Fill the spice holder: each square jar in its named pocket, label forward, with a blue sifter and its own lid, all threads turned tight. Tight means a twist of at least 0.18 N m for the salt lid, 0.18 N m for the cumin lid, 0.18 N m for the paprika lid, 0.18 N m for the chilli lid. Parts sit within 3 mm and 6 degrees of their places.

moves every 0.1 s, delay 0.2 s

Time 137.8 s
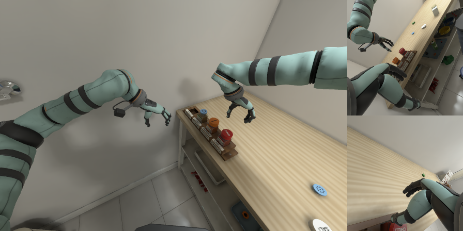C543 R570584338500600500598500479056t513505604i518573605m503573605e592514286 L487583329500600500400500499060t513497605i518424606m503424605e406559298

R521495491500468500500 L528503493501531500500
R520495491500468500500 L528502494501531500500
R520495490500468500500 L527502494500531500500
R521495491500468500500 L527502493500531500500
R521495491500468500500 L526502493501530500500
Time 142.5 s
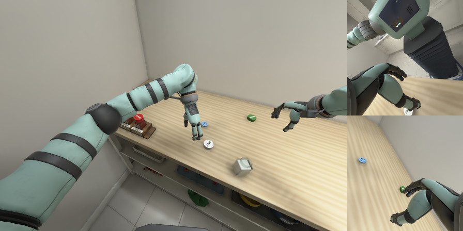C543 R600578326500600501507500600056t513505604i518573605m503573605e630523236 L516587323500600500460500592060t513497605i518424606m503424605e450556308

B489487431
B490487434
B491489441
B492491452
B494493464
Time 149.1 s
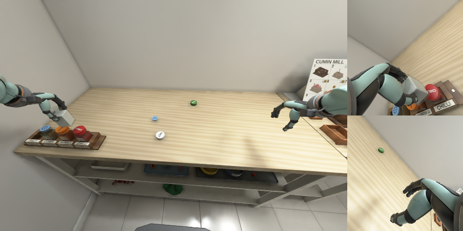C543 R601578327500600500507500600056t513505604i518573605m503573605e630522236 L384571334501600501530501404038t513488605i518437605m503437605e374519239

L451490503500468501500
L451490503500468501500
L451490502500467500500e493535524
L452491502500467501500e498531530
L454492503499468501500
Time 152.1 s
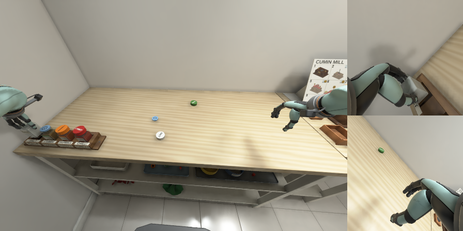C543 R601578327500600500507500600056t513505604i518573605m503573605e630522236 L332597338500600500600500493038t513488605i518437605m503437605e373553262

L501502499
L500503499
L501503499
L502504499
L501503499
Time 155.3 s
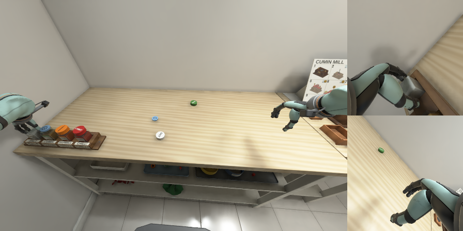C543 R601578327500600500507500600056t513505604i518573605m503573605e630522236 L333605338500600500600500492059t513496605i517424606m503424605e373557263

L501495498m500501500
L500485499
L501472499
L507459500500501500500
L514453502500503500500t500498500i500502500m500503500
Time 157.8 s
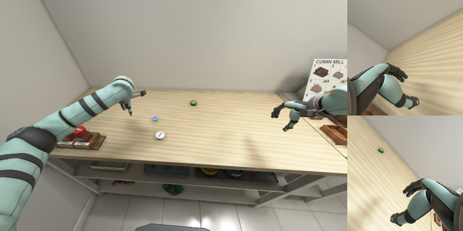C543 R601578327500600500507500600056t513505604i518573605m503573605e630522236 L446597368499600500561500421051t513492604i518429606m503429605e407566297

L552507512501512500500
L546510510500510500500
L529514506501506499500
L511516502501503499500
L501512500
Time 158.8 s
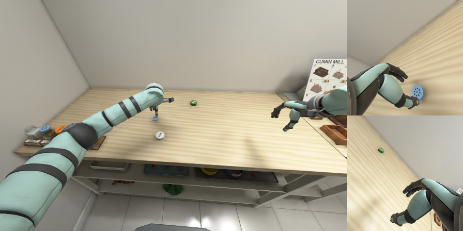C543 R601578327500600500507500600056t513505604i518573605m503573605e630522236 L472607375500600500545500411051t513492604i518429606m503429605e427571303

hold
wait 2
L498499498
L497499498
hold
hold
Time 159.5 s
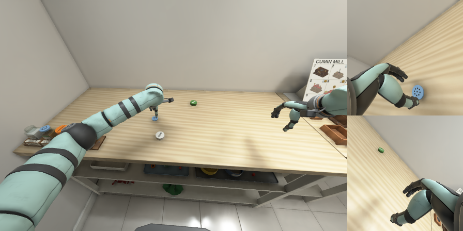C543 R601578327500600500507500600056t513505604i518573605m503573605e630522236 L472607375500600500545500411051t513492604i518429606m503429605e426571303

L499500499
L498505499
L498512498
L498517499
L498518499t500497500i500502500m500503500
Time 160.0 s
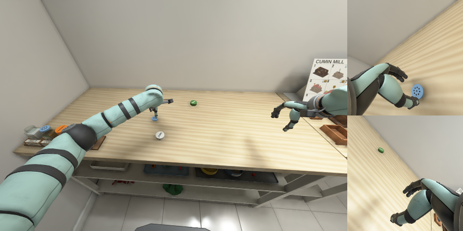C543 R601578327500600500507500600056t513505604i518573605m503573605e630522236 L471610375500600500545500411051t513492604i518429606m503429605e426572303

L499515499t500494500i500504500m500505500
L500510498
L499504498t500495500i500504500m500505500
Lt500496500i500505500m500505500
Lt500496500i500505500m500505500
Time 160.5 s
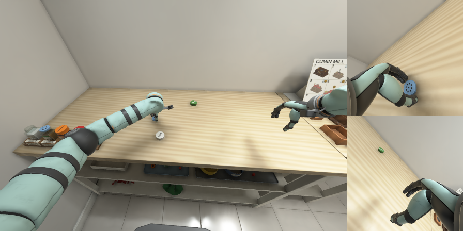C543 R601578327500600500507500600056t513505604i518573605m503573605e630522236 L471618375500600500545500411041t513487604i517433606m503434605e426576302

Lt500496500i500506500m500505500
Lt500496500i500506500m500505500
Lt500501500i500504500m500505500
Lt500498500m500501500
Lt500491498i500505498m500501499
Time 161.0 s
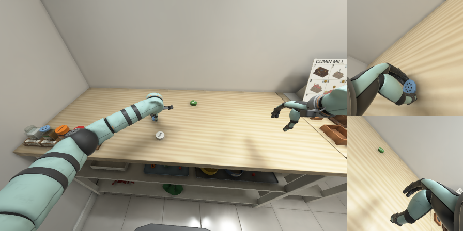C543 R601578327500600500507500600056t513505604i518573605m503573605e630522236 L471618375500600500545500411032t513484605i518439606m503440605e426576302

L499497499t501484497i500508498m500502499
L499487499t501483497i500509498m500503499
L495475498t501484497i500510498m500505499
L480472494i499511498
L463474489i499512497
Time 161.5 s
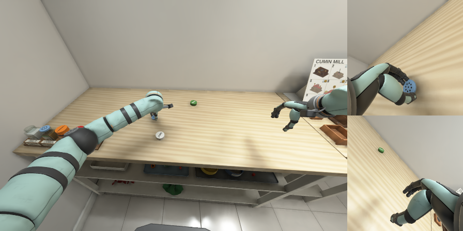C543 R601578327500600500507500600056t513505604i518573605m503573605e630522236 L470613374500600500545500411029t513482604i518439606m503440605e425574302

L452480487e458491488
L446486486e456491483
L445488485
L446488485
L446489485
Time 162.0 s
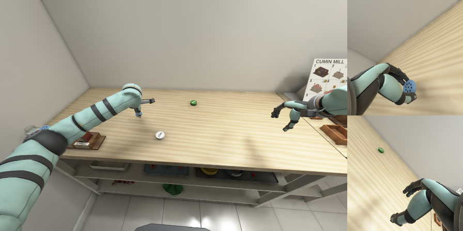C543 R601578327500600500507500600056t513505604i518573605m503573605e630522236 L445603368500600501545501411029t513482605i518440605m503440605e403569294

L445488485
L445488485
L446489485
L446489485
L446488485
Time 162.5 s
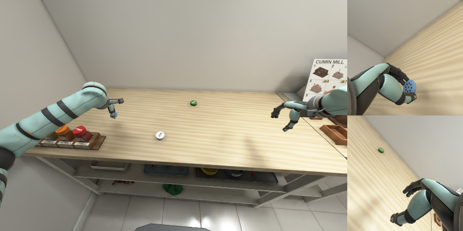C543 R601578327500600500507500600056t513505604i518573605m503573605e630522236 L415597360500600500545500411029t513482605i518440605m503441605e383563277

L447488485
L447488486
L446488486
L446488485
L447488485
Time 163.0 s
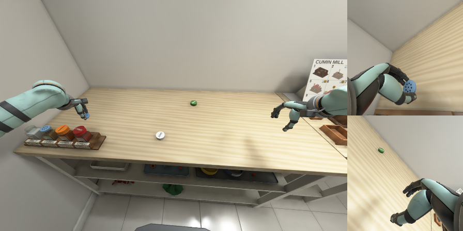C543 R601578327500600500507500600056t513505604i518573605m503573605e630522236 L385592352500600500545500410029t513482605i518440605m503441605e372552260

L447488485
L447488485
L447488485
L447489485
L448491485
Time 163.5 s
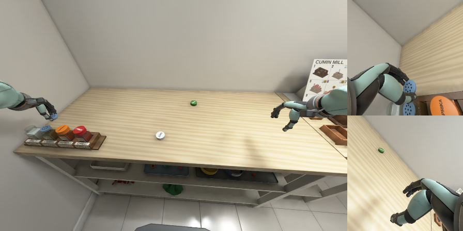C543 R601578327500600500507500600056t513505604i518573605m503573605e630522236 L355586345501600500545500410029t513482605i518440605m503441605e369542249

L453501486
L462512488
L478518493
L493518497
L500511498
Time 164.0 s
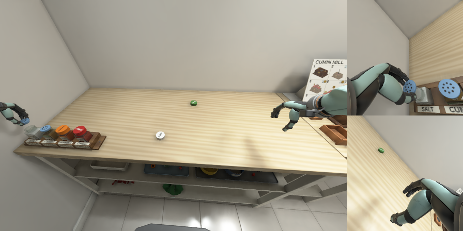C543 R601578327500600500507500600056t513505604i518573605m503573605e630522236 L333589339501600500545500410029t513482605i518440605m503441605e369545249

L502504499
hold
hold
hold
hold
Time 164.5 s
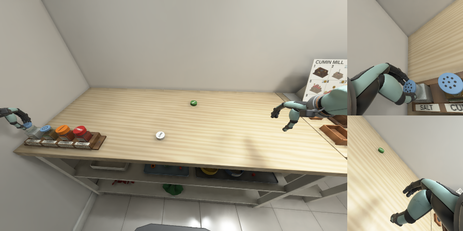C543 R601578327500600500507500600056t513505604i518573605m503573605e630522236 L333593339500600500545500411029t513482605i518440605m503441605e368547249

hold
hold
hold
L502498498
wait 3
L501499498
L502501498i499510498m501505498
L502502498
L501502498
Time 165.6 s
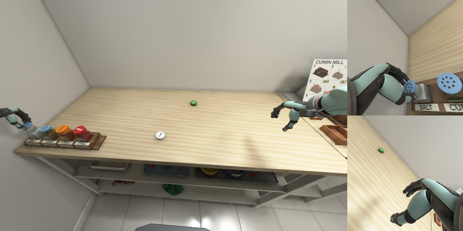C543 R601578327500600500507500600056t513505604i518573605m503573605e630522236 L333593338500600500545500411029t513482605i518440605m503441605e368546248

L500502498
L501502499
L501501499
L501501499
hold
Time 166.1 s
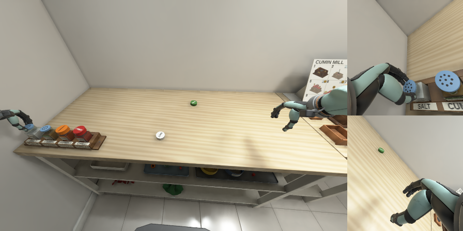C543 R601578327500600500507500600056t513505604i518573605m503573605e630522236 L333595338500600500545500411029t513482605i517440606m503440605e368547248

L501499498
hold
hold
Lt501488497i500509498m500504499
Lt500495499i500503499m500502499
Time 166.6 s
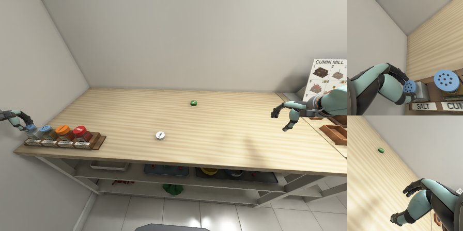C543 R601578327500600500507500600056t513505604i518573605m503573605e630522236 L333596338500600500545500411029t513482605i517440606m503440605e368547248

Lt500501500i500499500m500499500
Lt500501500
Lt500502500i500498500m500498500
Lt500502500i500498500m500498500
Lt500505500i500495500m500495500
Lt500507500i500493500m500492500
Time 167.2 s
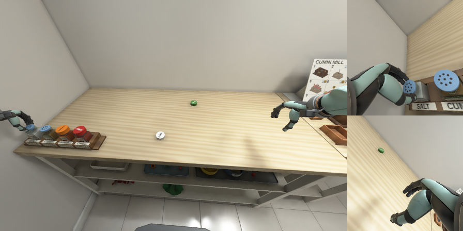C543 R601578327500600500507500600056t513505604i518573605m503573605e630522236 L333596338500600500545500411035t513485605i517437606m503438605e368547248

hold
Lt500503500m500496500
hold
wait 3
L500496499
L500485499
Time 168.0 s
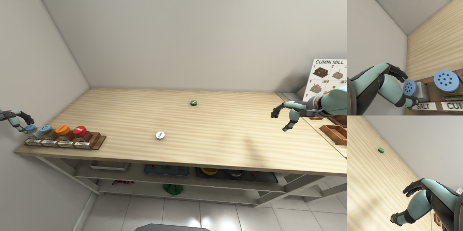C543 R601578327500600500507500600056t513505604i518573605m503573605e630522236 L333596338500600500545500411048t513491605i517430606m503430605e368547248

L502473499
L513464499
L526461499500501500500t500502500i500498500m500498500
L540475499500502500500t500505500i500495500m500494500
L553494499500502500500t500505500m500495500
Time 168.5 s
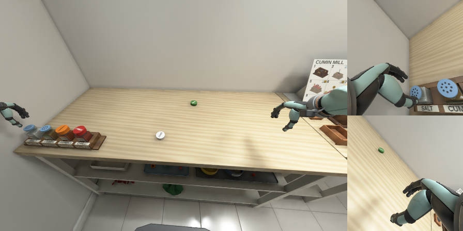C543 R601578327500600500507500600056t513505604i518573605m503573605e630522236 L339582338500600500544500410049t513491605i517430606m503430605e369539246

L559505499500502499500
L559508500500502499500
L559508500500502499500
L558508500500502499500
L558507500500503499500
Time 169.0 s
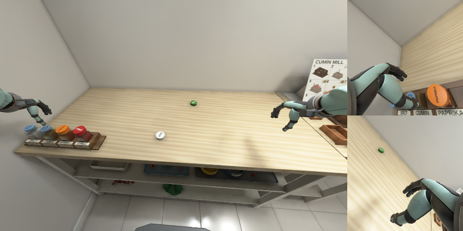C543 R601578327500600500507500600056t513505604i518573605m503573605e630522236 L370583339499600500541501409058t512496605i517425606m503425605e370531244

L559507501
L558507501500502499500
L558507501500502499500
L558508500500502499500
L559508500500503500500
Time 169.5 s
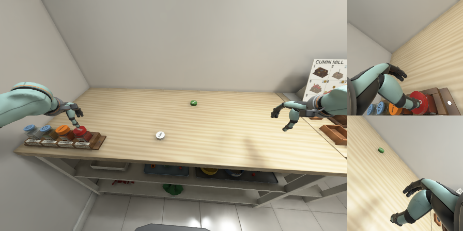C543 R601578327500600500507500600056t513505604i518573605m503573605e630522236 L402588340500600500538500407058t513496605i517425606m503425605e370547255

L559507500
L558507501500502499500
L557507501500503499500
L557507500
L558507500500502500500
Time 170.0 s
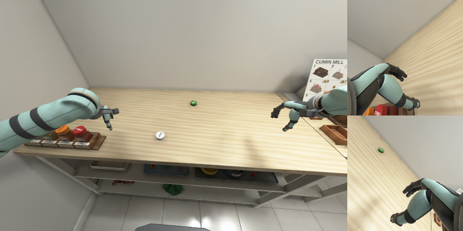C543 R601578327500600500507500600056t513505604i518573605m503573605e630522236 L435593341500600500534500406058t513496605i517425606m503425605e381560276

L558507500500502500500
L557507500500502499500
L557507500500502499500e545512529
L555509500500502500500e546512524
L550511500500502500500e544511519
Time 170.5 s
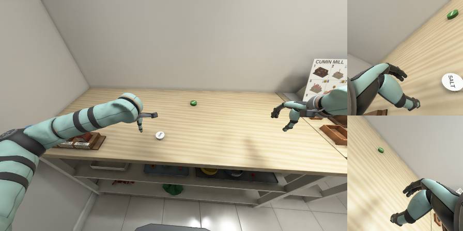C543 R601578327500600500507500600056t513505604i518573605m503573605e630522236 L467598342500600500531500405058t513496605i517425606m503425605e404566296

L533514499501502499500
L513517498
L502512499
L499505499
L499501499
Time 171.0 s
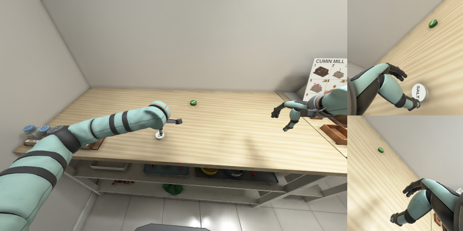C543 R600578327500600500507500600056t513505604i518573605m503573605e630522236 L483606342500600500528501404058t513496605i517425606m503425605e417572300

hold
L499499499
hold
hold
hold
hold
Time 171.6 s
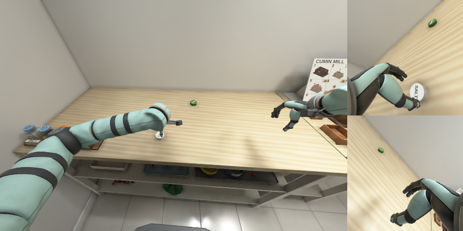C543 R601578327500600500507500600056t513505604i518573605m503573605e630522236 L483606342500600501528501404058t513496605i517425606m503425605e417572300

L498499499
L497499499
hold
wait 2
L499506499
L499513499
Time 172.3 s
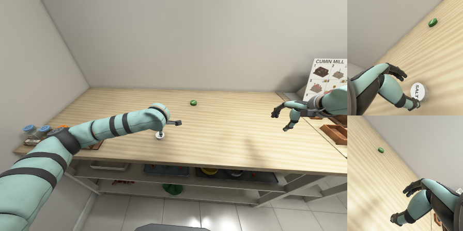C543 R601578327500600500507500600056t513505604i518573605m503573605e630522236 L482607342500600501528501404058t513496605i517425606m503425605e417572300

L499517499
L499519499t500497500i500502500m500503500
L499515499t500495500i500504500m500505500
L499510499
L499505499500500500500t500496500i500504500m500505500
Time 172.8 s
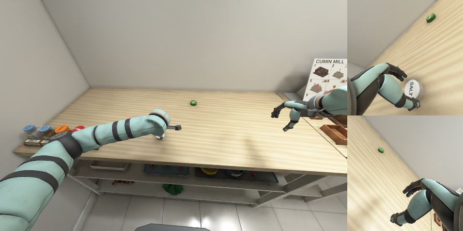C543 R601578327500600500507500600056t513505604i518573605m503573605e630522236 L482615342500600500528500404056t513495605i517426606m503426605e417578298

Lt500496500i500504500m500505500
Lt500496500i500504500m500505500
Lt500496500i500504500m500505500
Lt500496500i500505500m500505500
Lt500501500i500505500m501500500
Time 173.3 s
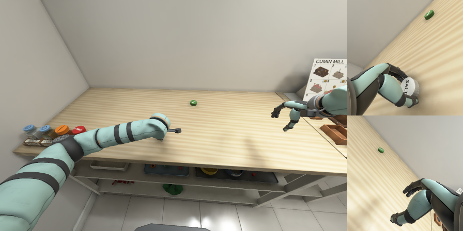C543 R601578327500600500507500600056t513505604i518573605m503573605e630522236 L482618342500600500528500404043t513489605i517432606m503434605e417579298

Li500501500m500501500
Lt500492499i500504499m500502499
Lt501482497i500508498m500506498
Lt502477495i500512497m500507498
R497498499 L499497499t502479496i500512498
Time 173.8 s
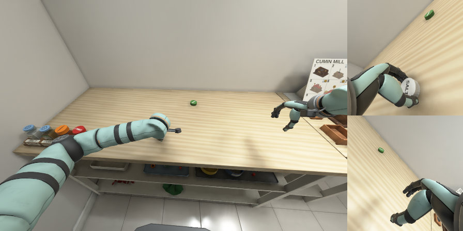C543 R601578327500600500507500600056t513505604i518573605m503573605e630522236 L482618342500600500528500404041t513489605i517435605m503436605e417579298

R487498500 L499488499t501479496i500514498m500508499
R475498501 L497477500500498500500
R462498502 L487470508500492500500
R452498503 L477468516500484500500
R448498504 L468473523500477500500
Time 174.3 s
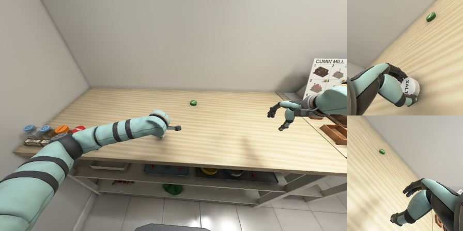C543 R593578327500600500507500600056t513505604i518573605m503573605e628520242 L481611343500600500531500405038t513487604i518436605m503436605e416574299

R450497504500499500500e481486535 L463477527500474500500
R461498503 L461479528500473500500
R473498501 L461479528500472500500e501471506
R487498499 L461479527500472501500e504467506
R497498498 L462479527501472501500e509467506
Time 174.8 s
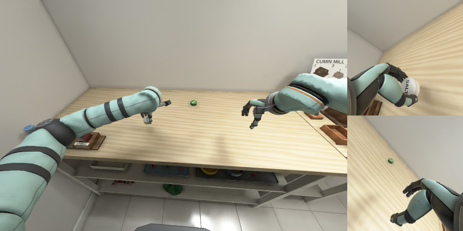C543 R569578329500600500506500600056t513505604i518573605m503573605e620515257 L463598357500600500571500429038t513487604i518436605m503436606e415559302

L463479527501473500500e513475506
L466481524500476500500e517481506
L473486518500482501500e518485505
L481490513501487501500e516491504
L491494505
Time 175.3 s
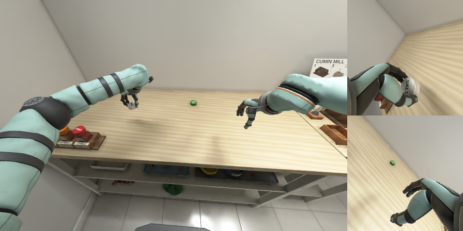C543 R567577329500600500506500600056t513505604i518573605m503573605e620514257 L442588372501600499596499472038t513487604i518436605m503436606e421545305

L498497500501499501500
hold
R499498499
hold
hold
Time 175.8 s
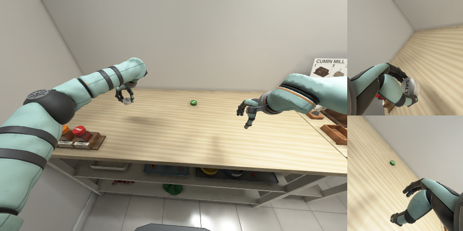C543 R567577329500600500506500600056t513505604i518573605m503573605e620514257 L439586375500600500598500481038t513487604i518436605m503436606e423544306

L500499498
R500498500 L501499498
hold
R500499499 Lt502479496i499513497m501508497
hold
hold
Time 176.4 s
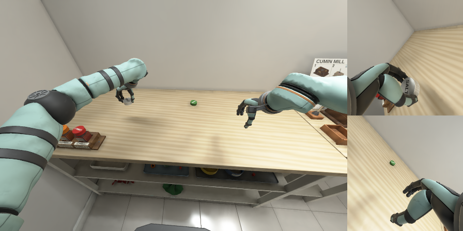C543 R567577330500600500506500600056t513505604i518573605m503573605e620514257 L439586375499600500598501480038t513487604i518436605m503436605e423544306

B501501503
B504506513
B507512528
L496501501500500499500 B511517541
B514522552
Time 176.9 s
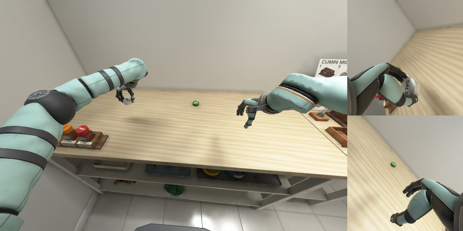C543 R566578330499600500506500600056t513505604i518573605m503573605e618514258 L439586375499600500598501480038t513488604i518436605m504437605e422544307

B516526561
L498499498 B517529567
B517530571
B517530570
B517529566
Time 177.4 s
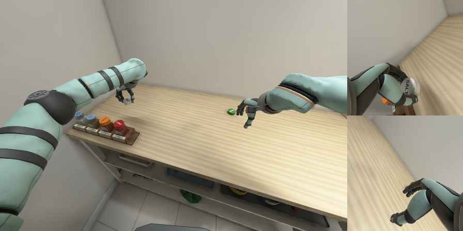C543 R567578329500600500506500600056t513505604i518573605m503573605e619514256 L439587375500600500598500480038t513488604i518436605m504437605e423544305

B515526560
B513521550
B510516538
B507511525
B503505511
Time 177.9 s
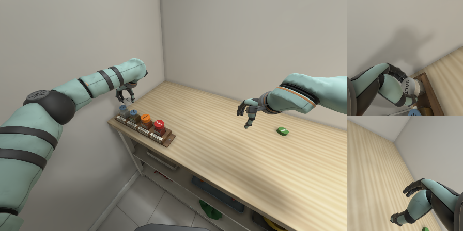C543 R567577329500600500506500600056t513505604i518573605m503573605e621514256 L440587374500600500598500480038t513488604i518436605m504437605e424544304

hold
hold
hold
hold
hold
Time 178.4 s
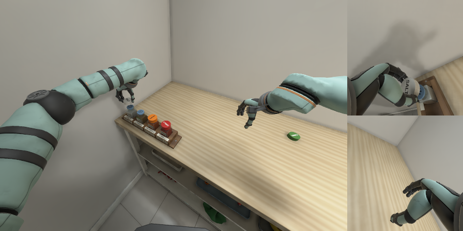C543 R567577330500600500506500600056t513505604i518573605m503573605e619514257 L439586375500600501598500480038t513488604i518436605m504437605e423544306

hold
hold
hold
L501503498
L501509498
